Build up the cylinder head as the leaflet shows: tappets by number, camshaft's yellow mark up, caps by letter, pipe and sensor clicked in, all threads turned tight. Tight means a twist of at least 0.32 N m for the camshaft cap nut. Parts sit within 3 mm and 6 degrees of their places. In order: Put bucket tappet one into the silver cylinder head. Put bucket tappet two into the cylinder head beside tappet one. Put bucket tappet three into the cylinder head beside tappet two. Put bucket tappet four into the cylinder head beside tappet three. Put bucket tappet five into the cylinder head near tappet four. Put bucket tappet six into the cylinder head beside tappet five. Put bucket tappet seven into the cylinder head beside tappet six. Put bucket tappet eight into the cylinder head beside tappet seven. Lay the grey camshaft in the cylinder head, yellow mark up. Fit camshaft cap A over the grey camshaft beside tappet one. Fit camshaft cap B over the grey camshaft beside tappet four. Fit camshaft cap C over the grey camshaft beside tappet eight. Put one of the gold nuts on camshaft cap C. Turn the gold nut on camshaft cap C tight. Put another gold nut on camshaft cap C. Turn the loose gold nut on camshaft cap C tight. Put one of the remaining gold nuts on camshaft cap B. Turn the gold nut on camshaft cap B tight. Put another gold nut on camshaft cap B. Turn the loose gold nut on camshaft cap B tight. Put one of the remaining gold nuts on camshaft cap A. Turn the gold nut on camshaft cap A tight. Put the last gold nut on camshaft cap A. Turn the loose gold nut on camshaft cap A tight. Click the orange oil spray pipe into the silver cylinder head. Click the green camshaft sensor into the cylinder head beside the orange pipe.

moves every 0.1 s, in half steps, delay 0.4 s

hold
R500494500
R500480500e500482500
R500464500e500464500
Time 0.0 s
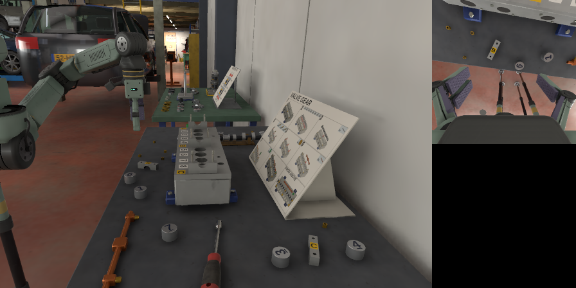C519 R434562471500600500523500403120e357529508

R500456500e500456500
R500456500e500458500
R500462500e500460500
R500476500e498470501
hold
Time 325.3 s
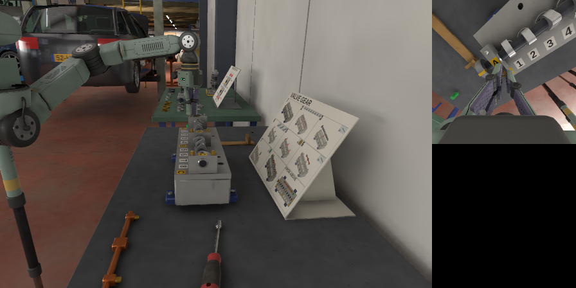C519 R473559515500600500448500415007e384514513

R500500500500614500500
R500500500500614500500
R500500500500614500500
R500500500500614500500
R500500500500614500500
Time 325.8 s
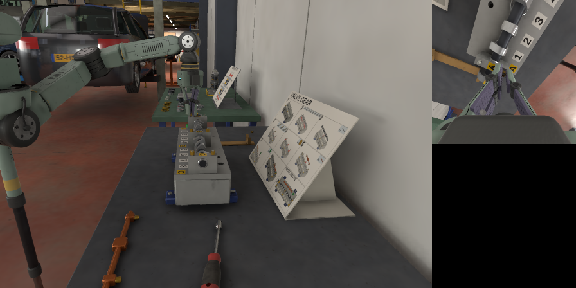C519 R473559515500600500410500457006e385518515

R500500500500614500500
R500500500500614500500
R502500499498614501500
R502500499500614500500e499496498
R502500499500614500500
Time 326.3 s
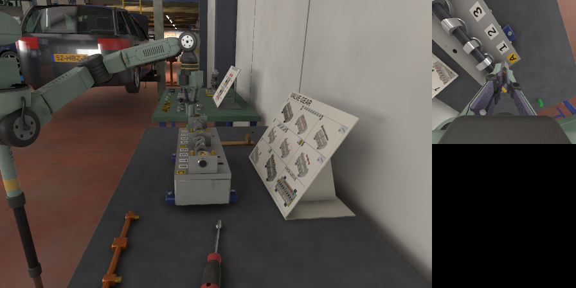C519 R473559515500600501420500561006e386523517

R502500499500614500500
R502500499500612500500e503502501
R501500497500614500500e501490497
R501500497500614500500
R499500498500614500500
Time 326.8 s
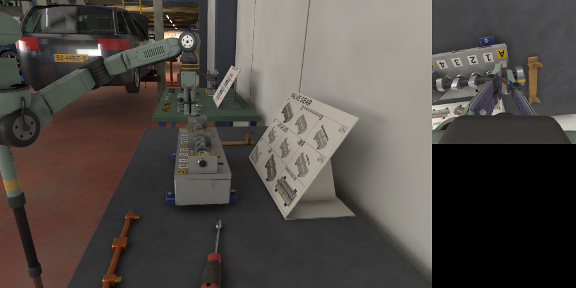C519 R473559515500600500517500599006e387525517

R499500498500612500500e500498500
R499500498500616500500e496488497
R499500498500614500500
R499500498501616502500
R499500498501614502500e501494497
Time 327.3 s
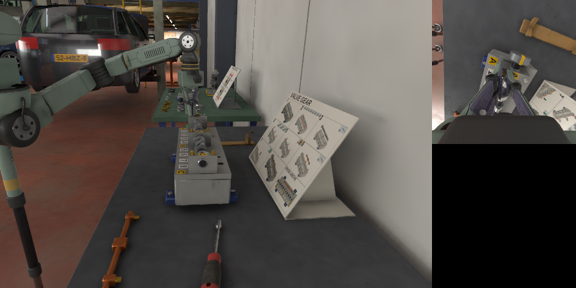C519 R474559515500600500595500531006e388526517

R499500498500608500500
R499500498500566500500
R500500500500524500500
hold
hold
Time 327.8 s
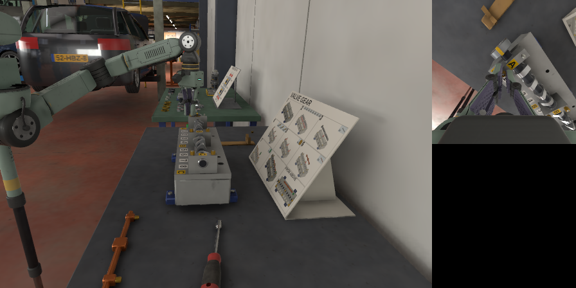C519 R474559515500600500571500430006e387525517

R500500500500498500510
hold
hold
hold
R500500500500492500500
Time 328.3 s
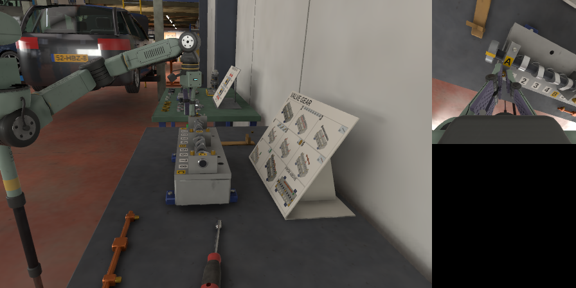C519 R473559515500600500547500412006e387526517

R500500500500452500500
R501500502500408500500e495480494
R501500502500390500500
R500500500500386500500
R500500500500386500500
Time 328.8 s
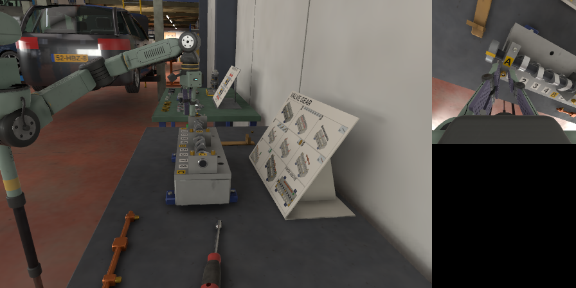C519 R473559515500600500550500413016e387525517

R499500503500386500500
R499498503499384498500
R498500501499386498500
R500500500500388500500
R500500500500386500500
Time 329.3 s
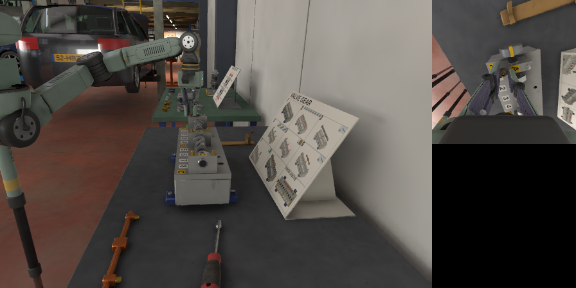C519 R474559515500600500600500493016e386520516

R500500500500386500500e497494499
R498500501500386500500
R498500501500386500500e499506503
R497498499500386500500
R500500500499386498500e498500501
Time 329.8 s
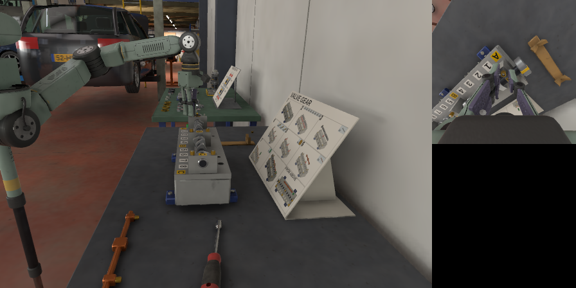C519 R474559515500600500551500586016e385515514

R499500498499386498500e497504504
R499500498500384500500
R500500500500386500500e503502501
R499500498500384500500
R499502498498386501500e501504502
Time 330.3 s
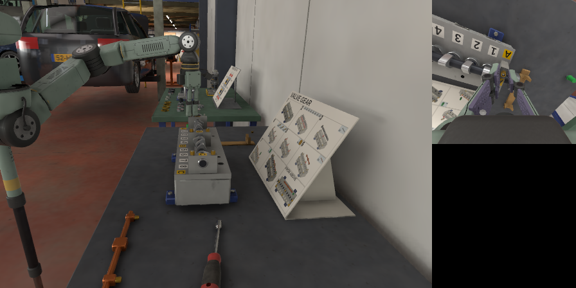C519 R473559515500600500448500585016e384515514

R499498498500386500500e501506502
R502500499500388500500
R502500499500386500500e500502500
R502500499500392500500
R500502500500434500500
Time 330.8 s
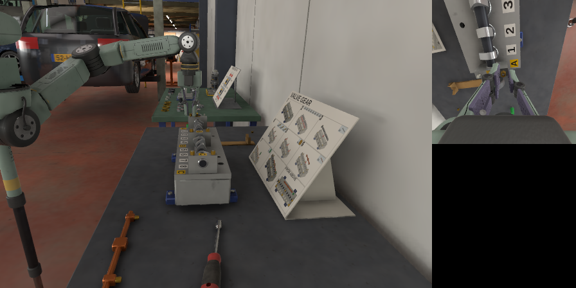C519 R473559515500600500400500492016e384515514

R500500500500478500500
hold
R500500500
R500500500500500500484
hold
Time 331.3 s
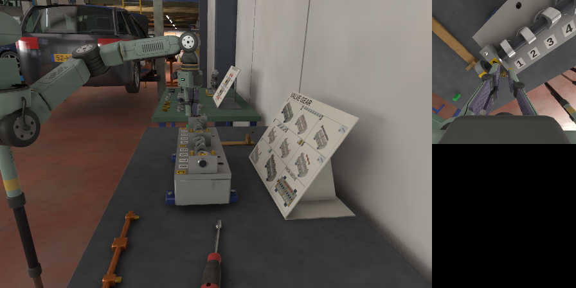C519 R473559515500600500447500416016e384514514

hold
hold
hold
hold
hold
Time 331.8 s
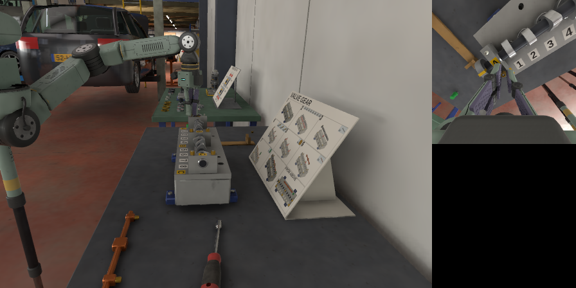C519 R473559515500600500448500414008e384514514

hold
R500498500500508500500
R500498500500550500500
R500498500500592500500
R500500500500612500500
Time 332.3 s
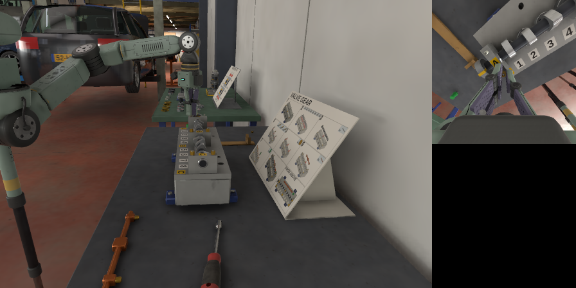C519 R473559515500600500448500414007e384514514

R500500500500614500500
R500500500500616500500e506528511
R500498500500616500500
R501498502500614500500
R500500500500614500500
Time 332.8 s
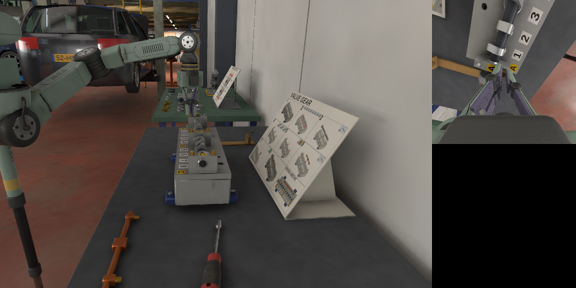C519 R473559515500600500406500467006e385517515

R500500500500616500500
R500500500500616500500
R502500499500616500500e505508502
R502500499500614500500e501494497
R502500499500614500500
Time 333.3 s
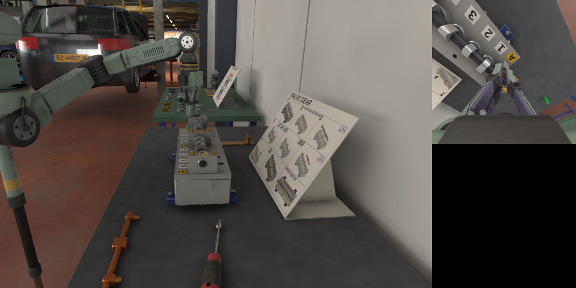C519 R473559515500600500427500568006e386523517

R502500499500614500500
R502500499500616500500e502496499
R501500497500616500500
R501500497500614500500
R501500497501616502500
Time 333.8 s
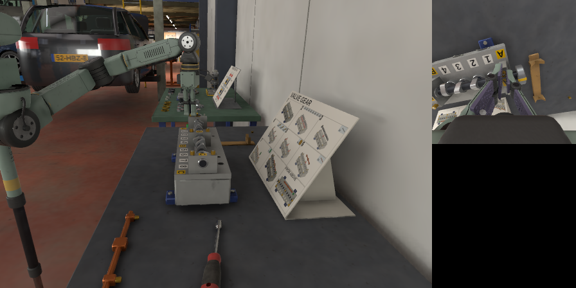C519 R473559515500600500527500596006e387525517

R499500498500614500500e499492498
R499500498500614500500e494484497
R499500498500614500500
R499500498500614500500
R499500498500614500500e497492499
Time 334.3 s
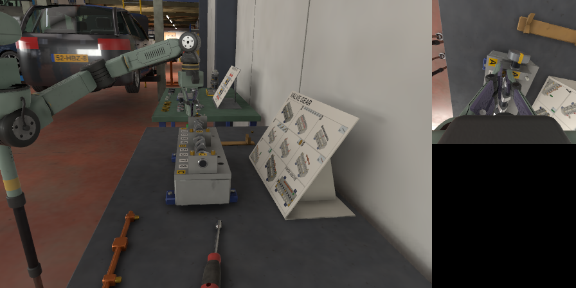C519 R474559515500600500598500520006e388527518

R499500498500606500500
R499500498500568500500
hold
hold
R500498500500500500500
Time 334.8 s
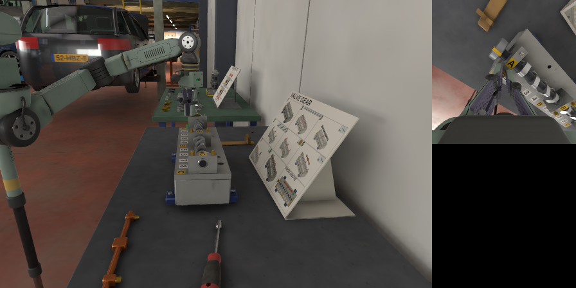C519 R473559515500600500564500423006e387525517

hold
R500500500500500500510
hold
hold
R500500500
R500500500500492500500
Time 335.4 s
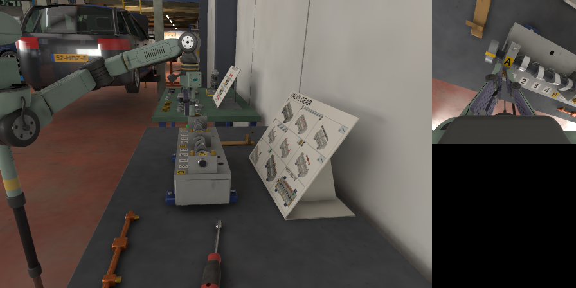C519 R473559515500600500548500412006e387525517

R500500500500452500500
R501500502500408500500
R501498502500390500500
R500500500500386500500e494476492
R499500503500384500500
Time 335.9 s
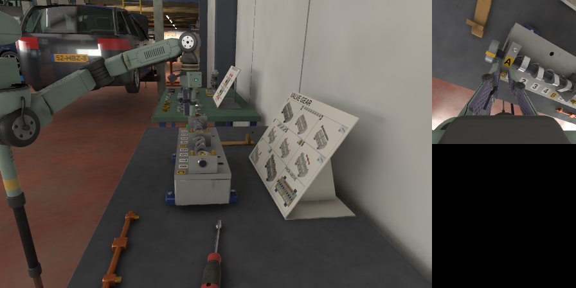C519 R474559515500600500554500416016e387525517

R499500503500384500500
R500500500500386500500
R500500500500386500500
R498498501499386498500
R498498501499384498500
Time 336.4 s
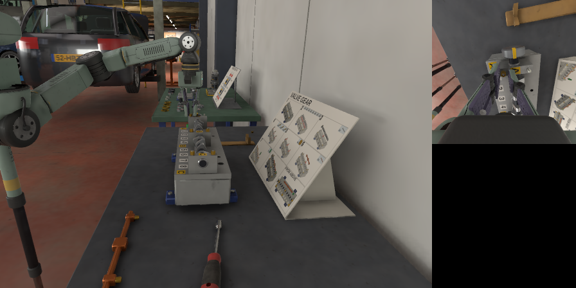C519 R474559515500600500600500505016e386520516

R498500501500386500500e499496498
R500500500500386500500
R500502500500384500500e502506504
R497500499500386500500
R499500498500386500500e498500501
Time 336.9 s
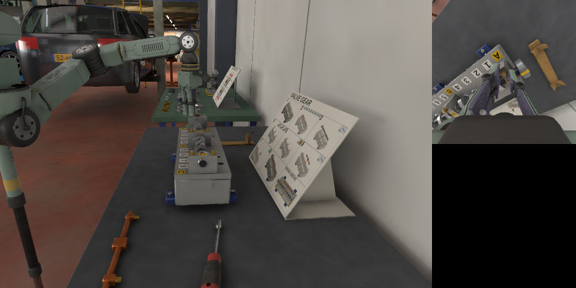C519 R473559515500600500542500591016e384515514

R500498500500386500500e501506502
R500500500499386498500
R499502498500388500500e498502501
R499500498500386500500
R502500499500386500500e501504502
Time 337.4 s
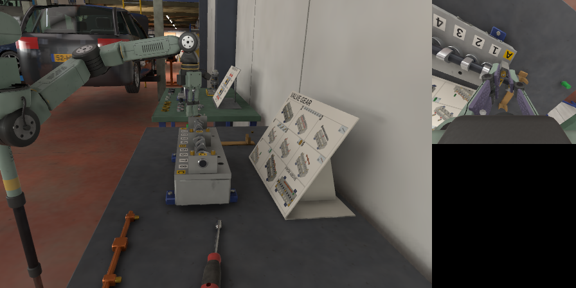C519 R473559515500600500438500579016e384515514

R499498498500384500500e501506502
R499500498498386501500
R500500500500386500500e499498498
R502500499500394500500e501504502
R502502499500432500500
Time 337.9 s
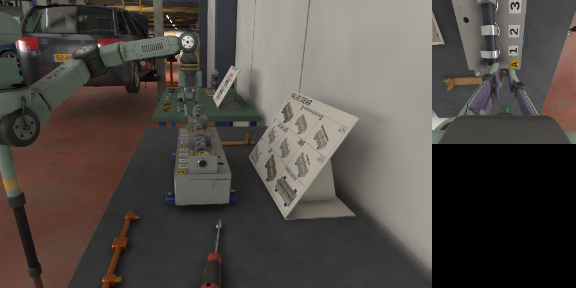C519 R473559515500600500402500482016e384515514

R500500500500476500500
hold
R500500500500500500500
hold
R500500500500500500484
